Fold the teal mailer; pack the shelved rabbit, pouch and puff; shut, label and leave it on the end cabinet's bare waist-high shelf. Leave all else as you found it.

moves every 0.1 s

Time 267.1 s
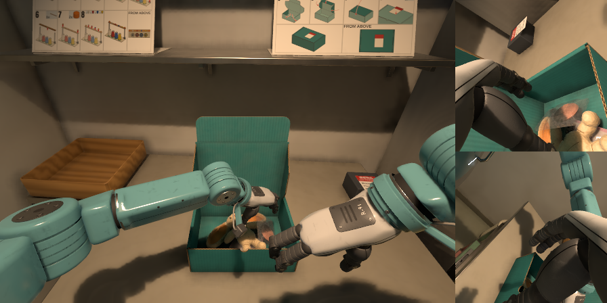C532 R534578297500598518400499503084t515498625i521596625m504596625e618566275 L522615352499598521412509454096t515510624i521397625m504396625e436568301 E500532

L497492494
hold
hold
hold
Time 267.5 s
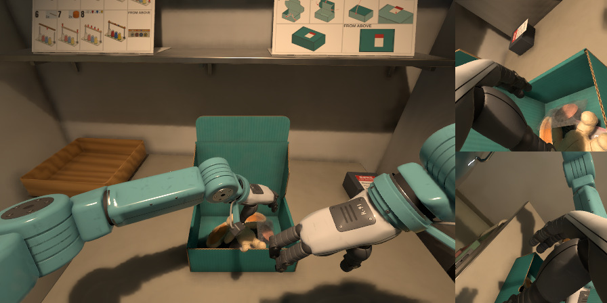C532 R534578296500598518400499503084t515498625i521596625m504596625e618566275 L521613350499598521412509454096t515510624i521397625m504396625e434567301 E500532

R495496509500504501500t500504500i500493501m500495500 L490498497498499500500t500502499i500498499m500498500
R488490520501509503500t500510500i500487501m500489500 L478495494496498499500
R481485532502515504500t500510500i500488500m500488500 L464491490494497499500
R476481541503519505500t499510500i500491500m500488500 L454489486492496500500i500499500
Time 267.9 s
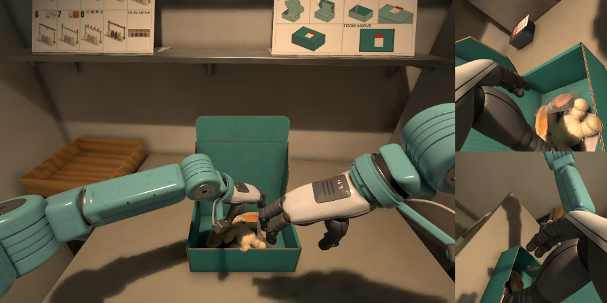C532 R529574304499598519401496516065t516506625i521585626m504587625e613565281 L512611348499599516413507451096t515512623i521395624m504394625e425566299 E500532

R474479544503521506500t499510500i500490500m500489500 L450487485491495500500
R474478545503521507500t500509500i500495500m500495500 L449487485491494499500e455489485
R474478545503521507500t500508500i500495500m500495500 L448489487492493499500
R474479545503522506500t500501499i500497499 L448491490493492500500
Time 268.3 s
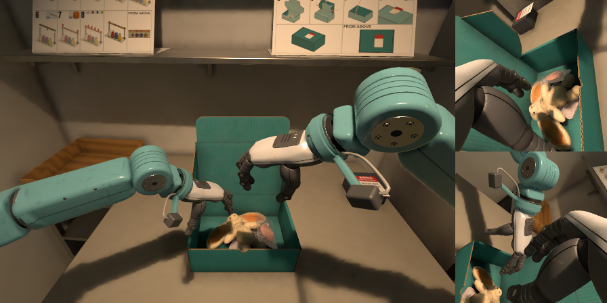C532 R517564326496597523413485548045t515517625i521577626m504577626e601561292 L488606341499600503419501442096t515512623i521394624m504394625e407563293 E500532

R473479545503522506500t500500499i500498500 L447495496495489500500
R473478546503521506500t500501500i500498500 L446498502498486500500
R474478546503521506500t500506500i500497500m500499500 L446499505499484500500
R474479545504522506500t500501500i500499500 L447500506499484500500
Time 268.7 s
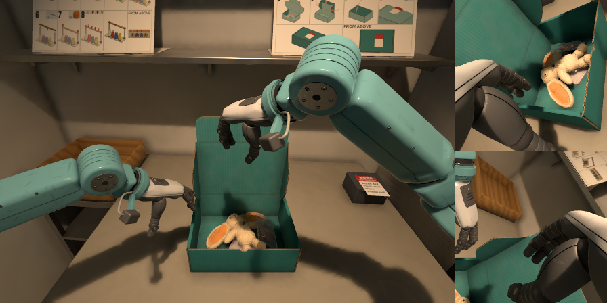C532 R507556343496596527431478569041t515518624i521574626m504575625e585555300 L468605341500600500430499428096t515512623i521394624m504394625e392561283 E500532

R474480545504522507500t500501500i501501500m500501500 L454502510499485497500
R475481545504521507500t500499500m500501500 L464504515499487494500
R477487546503522506500 L478508522499490489500e493501492
R479494546503523506500 L489510527499493485500e500506498
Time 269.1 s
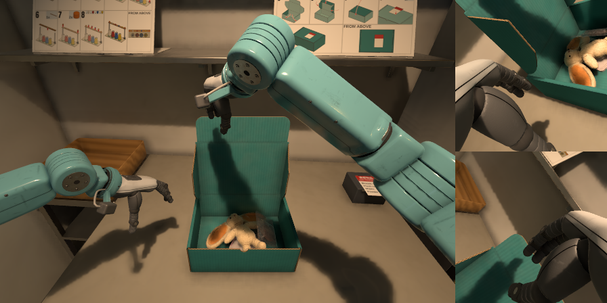C532 R497549362497595531458470586041t515519624i521575626m504575626e568547304 L453606347509600498445504416096t515512623i521394624m504394625e385561276 E500532

R480499546504523507500 L494512530498495483500
R480502545504523507500e454483497 L496512530498495482500
R483507540503521506500e457479494 L496512530499494482500
R487511534503517505500e464480491 L496512530499494482500
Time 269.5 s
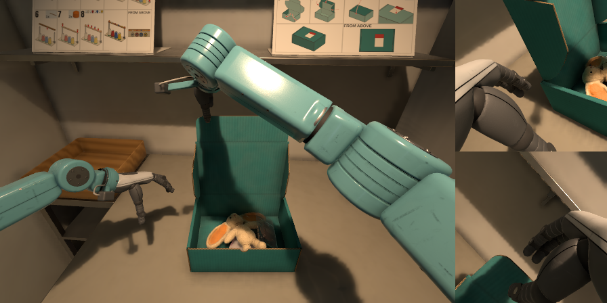C532 R488550382500593536494465593041t515519624i522575626m504575626e549540303 L452611361538593497456515412096t515512623i521394624m504394625e388567277 E500532

R493518523503510503500e478490494 L497512530499494482500
R498524514e494498498 L499513529499494483500
R501523508e502502501 L506511529499495486500
R502517505e504502501 L516509529499497489500
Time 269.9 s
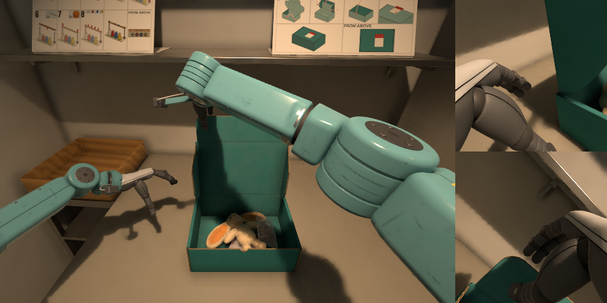C532 R487559388501593538500462593041t515519624i522575626m504575626e543537301 L454616374558581499467522408096t515512623i521394624m504394625e398575282 E500532

R500510501 L531505527500498494500
L542502523500499498500
L547500515
L545500506
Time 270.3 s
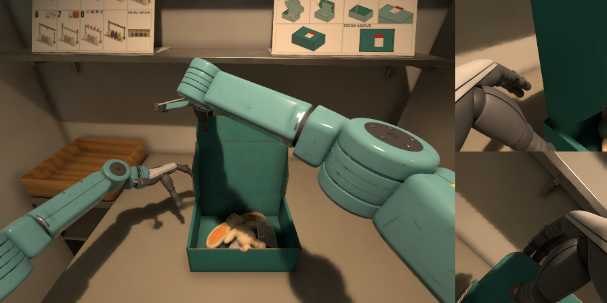C532 R487560388500593538500462593041t515519624i522575626m504575626e543537302 L471617382561579499469523408096t515512623i521394624m504394625e414577292 E500532

L533499499
L519499495
L507500496
hold
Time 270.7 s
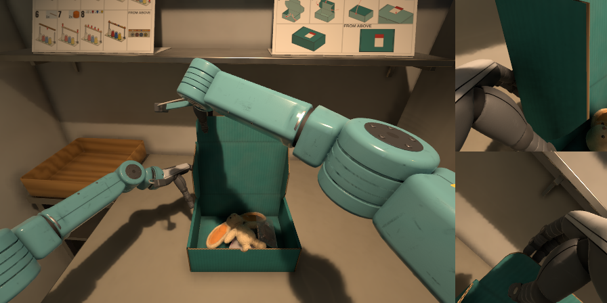C532 R487560388500593538500462593041t515519624i522575626m504575626e544538302 L479616381561579499469523408096t515512623i521394624m504394625e416577292 E500532

R500500501
hold
hold
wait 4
Rt500503500i500496500m500496500
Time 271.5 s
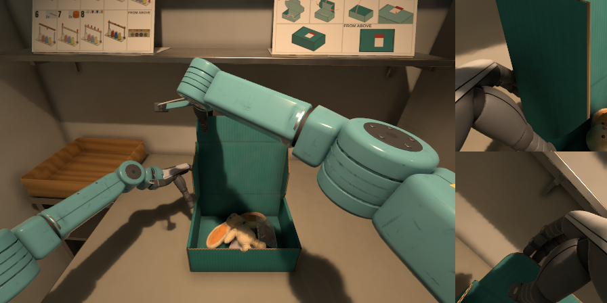C532 R487560388500593538500462593041t515519624i522575626m504575626e543537301 L478617381561579499469523408096t515512623i521394624m504394625e416577292 E500532

Rt500505500i500495500m500495500
Ri500494500m500495500
Rt500504500i500494500m500495500
Rt500504500i500494500m500495500
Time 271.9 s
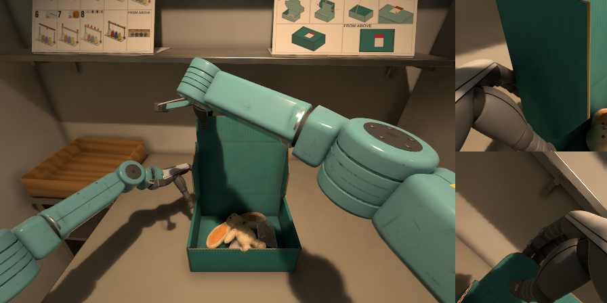C532 R487560388500593538500462593029t515524624i522567626m504569626e543537301 L478617381561579499469523408096t515512623i521394624m504394625e416577292 E500532

Rt500504500i500494500m500495500
Rt500504500i500494500m500494500
Rt500504500i500494500m500494500
Rt500504500i500494500m500494500
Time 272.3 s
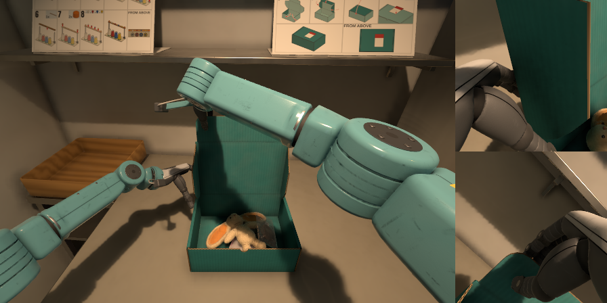C532 R487560388500593538500462593019t515528624i522561626m504563626e543537301 L478616381561579499469523408096t515512623i521394624m504394625e416577292 E500532

Rt500504500i500494500m500494500
Rt500504500i500494500m500494500
Rt500505500i500494500m500494500
Rt500505500i500495500m500494500
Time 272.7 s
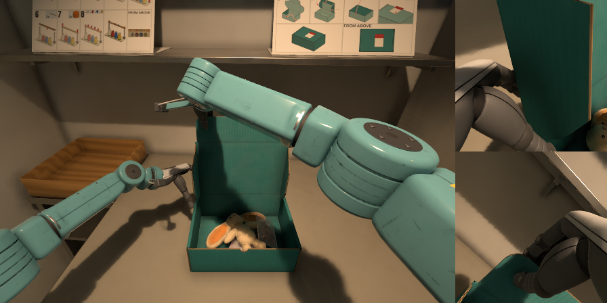C532 R487560388500593538500462593005t516534624i522553626m504554626e543537301 L478616381561579499469523408096t515512623i521394624m504394625e416577292 E500532

Rt500505500m500495499
Rt500501500i499497499m500499499
Rt500510497i499491496m500498498
R500500500501500500500t502518493i498486494m500495497
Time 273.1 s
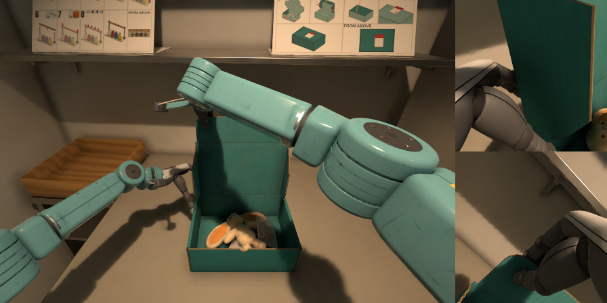C532 R487560388500593538500463593000t515535625i521550625m504551625e543537301 L478617381561579499469523408096t515512623i521394624m504394625e416577292 E500532

R500500499505500500500t502524490i498485493m500493497e510499501
R501501497511500500500
R501502494517500500500i499485493m501493497
R501504491522500500500 L501500499
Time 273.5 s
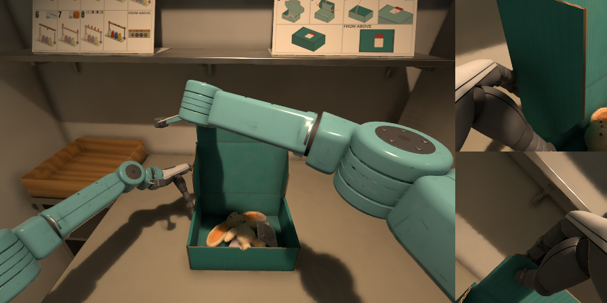C532 R487561387501586550500450586000t515537624i520550625m504551625e549539303 L478617381561579499469523408096t515512623i521394624m504394625e416577292 E500532

R501506488524500500500
R501509486525500500500
R501513484525500500500e511518501
R500517482525500501500e505520500
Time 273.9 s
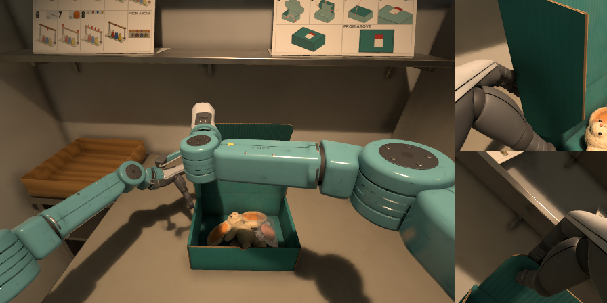C532 R487563381500560580499420560000t514537624i517551625m505551625e556546304 L479617381561579499469523408096t515512623i521394624m504394625e416577293 E500532

R501522482524500501500e500525499
R501526482524501500500i502482493m500493496e496529497
R501530485524501500500e489532496 Li501501500
R500533488524500500500t504519492m500491495e487539492
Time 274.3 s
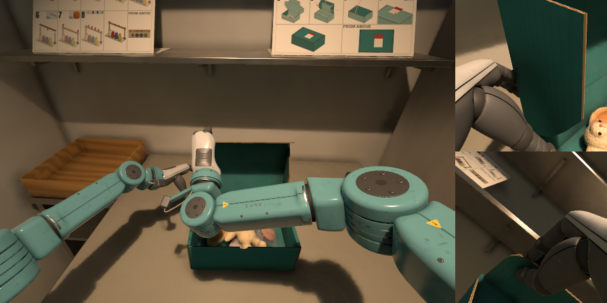C532 R487570374500528596501404528000t515539623i522550626m504551625e555556303 L479616381561579499469523408096t515512623i521395624m504394625e416577293 E500532

R499534491523500500500i498484492e484546488
R499534492522500499500e482548483 Li500501500
R499529495517500499500e482541483 Li500503501
R500522497512501499500i499485494m501493497e485529485 L499500501i500501501
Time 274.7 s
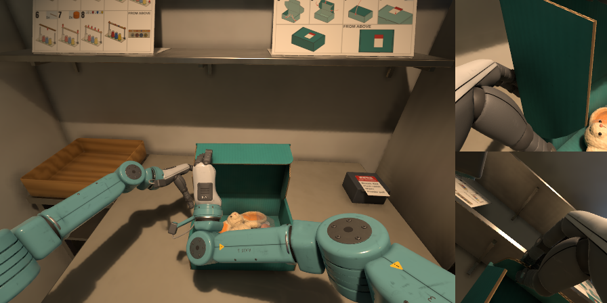C532 R487580370500499600500400499000t515537624i520550625m504551624e549574298 L479617380561579499469523408096t515512623i521397624m504394625e416577293 E500532

R500513499e490516491 Li500499500
R500507501 Li500498500
R501504502499500500500i502484492
hold
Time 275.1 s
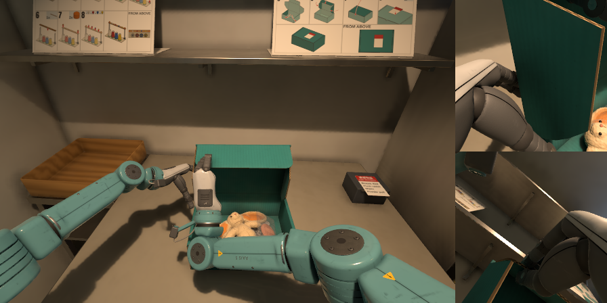C532 R487582370499495600500400495000t514537624i518550625m504551625e546578295 L478617381561579499469523408096t515512623i522394624m504394625e416577293 E500532

hold
Rt502522491i498487494m500493496
R499505502t501516494i497491496m500495497 L500500499
R500508502498501500500t500505499i498497499m500498499 L500499493500501500500
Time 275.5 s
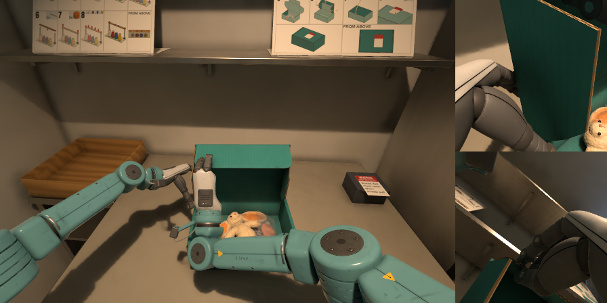C532 R487582370500495600501400495000t517537624i524550625m504551625e546578295 L479616380561579499469523408096t515512623i521394624m504394625e416577292 E500532

R501512501498502500500t499499500i498501500m501500500 L500499489501502500500e486499495
R500513501i500501500m500501500e497511494 L501500490501502500500
R500512502t500499499i500501499m500501499e498511493 L501500493
R501512502497501499500t500497500m500499499e500509494 L502500494501502500500
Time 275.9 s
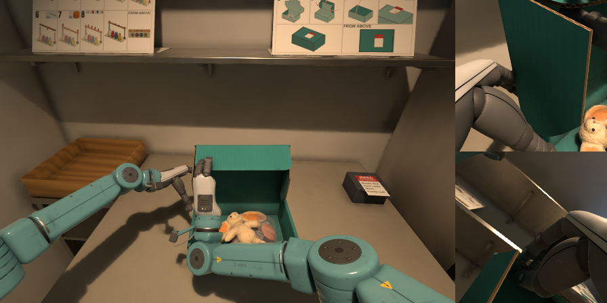C532 R487585369501495600501400495008t516535624i524558627m504558626e545581293 L478616377561579499468523408096t515512623i519390622m504394625e412577291 E500532

R501513501496501499500t500493500i500506499m501503498e502508495 L502500493i503505502
R501514497494500499500t499489500i499511498m500510498e506511496 L502501491502502500500i503506503
R501515494493500499500t499485500i497515496m500514497e509513494 L502502489503503500500i504507503
R501513491492501499500t500483500i497517496m500516497e511514494 L502502488504503500500i504508503
